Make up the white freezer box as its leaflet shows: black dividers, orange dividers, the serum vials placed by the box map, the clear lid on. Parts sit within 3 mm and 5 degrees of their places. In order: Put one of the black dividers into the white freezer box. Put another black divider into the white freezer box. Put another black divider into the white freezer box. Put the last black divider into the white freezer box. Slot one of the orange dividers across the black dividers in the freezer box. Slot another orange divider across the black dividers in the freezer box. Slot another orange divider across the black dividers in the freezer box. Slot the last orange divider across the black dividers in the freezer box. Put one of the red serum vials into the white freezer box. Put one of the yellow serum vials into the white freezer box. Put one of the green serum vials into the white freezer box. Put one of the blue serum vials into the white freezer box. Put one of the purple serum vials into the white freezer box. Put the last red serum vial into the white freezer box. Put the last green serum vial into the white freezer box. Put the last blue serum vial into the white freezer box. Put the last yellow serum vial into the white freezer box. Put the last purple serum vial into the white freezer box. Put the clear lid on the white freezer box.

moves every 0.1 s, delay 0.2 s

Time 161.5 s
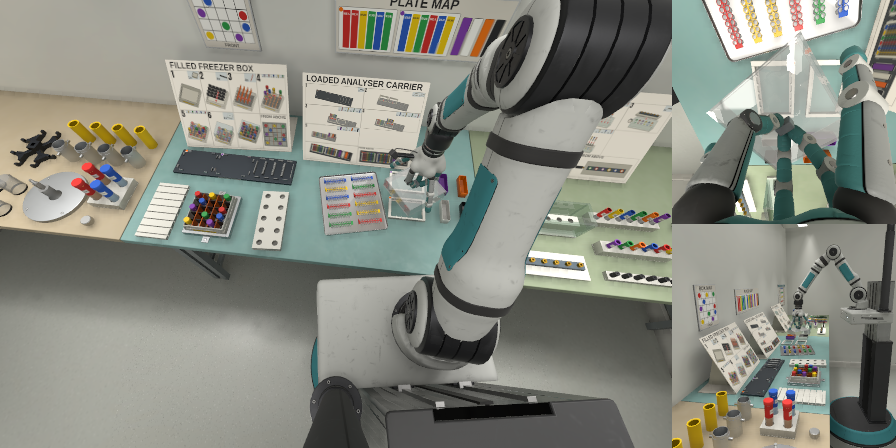C564 R552679374500600500585500553010t500486647i594470644m507510647r493510647l407470644e546538309

R445499491499490501500
R445499492500491501500
R444499493500491501500
R444499494500491501500
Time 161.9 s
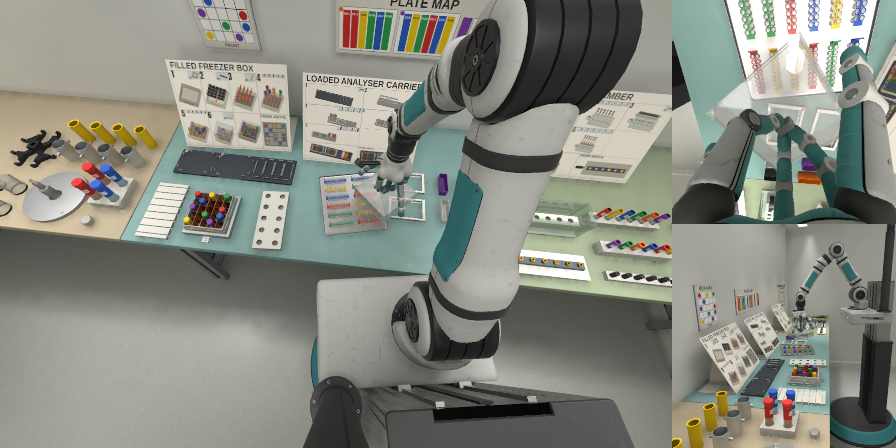C564 R531679371500600499577500564010t500486647i594470644m507510647r493510647l407470644e537537307

R444499496500491501500
R444499497500491501500
R445499497500492501500
R445499498500492501500
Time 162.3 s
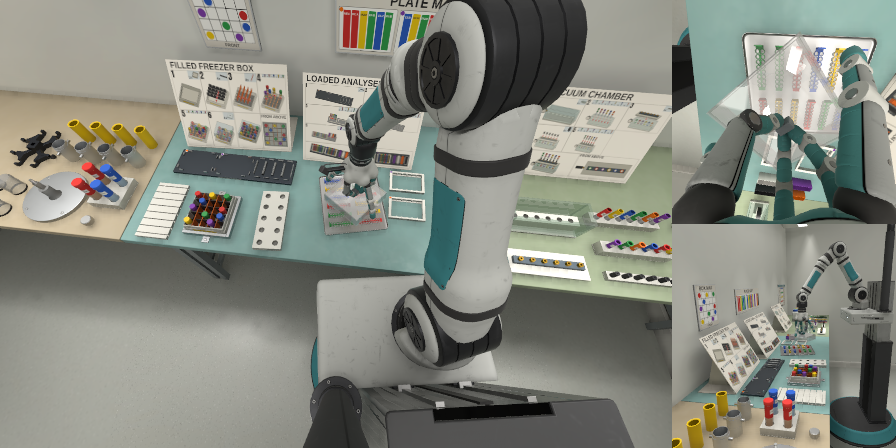C564 R506679369500600500568500573010t500486647i594470644m507510647r493510647l407470644e527539307

R444498498500491501500
R444498498499491501500
R444499498500491501500
R445499497500492501500
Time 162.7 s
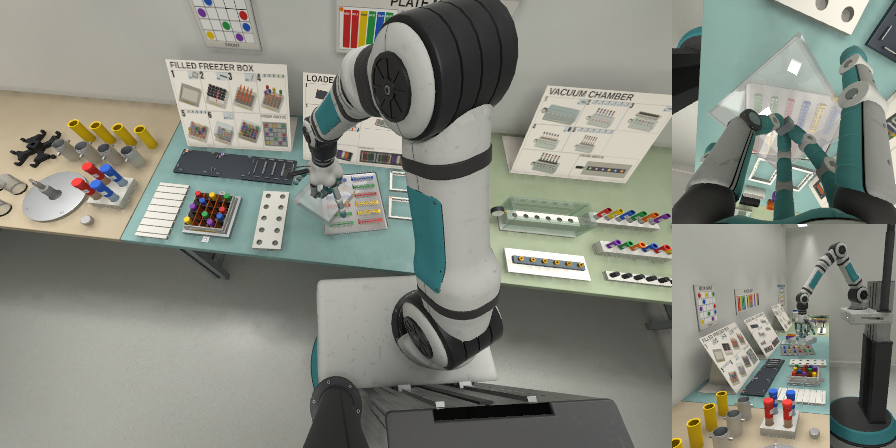C564 R479679368500600499557501582010t500486647i594470644m507510647r493510647l407470644e516542309

R445498497500492501500
R445498498500491501500
R445499498500491501500t500507496r502495497
R444499497500491501500
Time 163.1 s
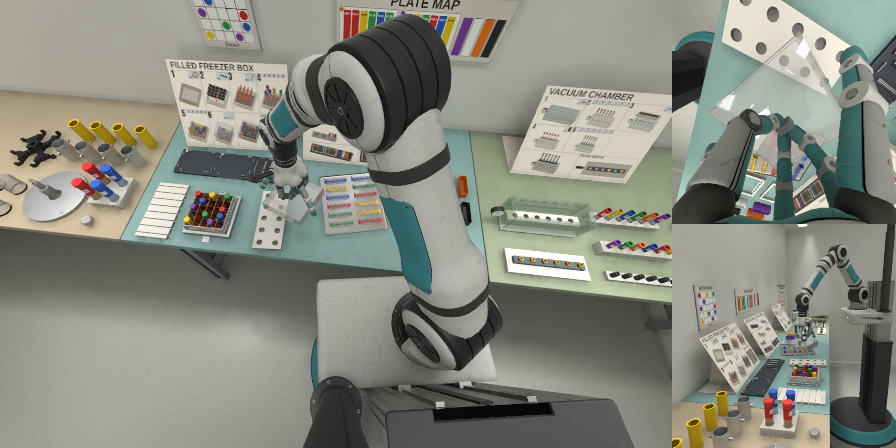C564 R458679367500600499547501588010t500486647i594470644m507510647r493510647l407470644e505548310

R444498497500492501500
R445498497500492501500
R445499498500491501500
R445499498500491501500
